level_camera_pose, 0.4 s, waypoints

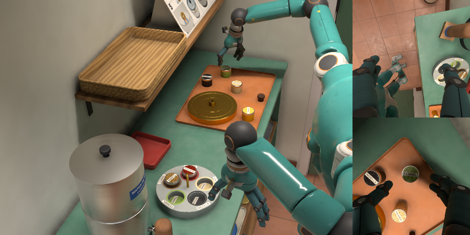R 183 990 1708, -15 97 21, 84 1 55, 78, tips 0 -48 145, 12 47 147, -12 47 147. L 109 859 737, 0 100 0, -84 0 55, 126, tips 0 75 145, 12 -74 147, -12 -74 147. Camera 1087, -3 61 79, 100 6 0
R546748677485597521584501555078t500500500i500500500m500500500 L527715434500600500416500555126t500500500i500500500m500500500

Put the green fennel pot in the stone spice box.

R544750678485597521584501555060t500511500i500490500m500490500
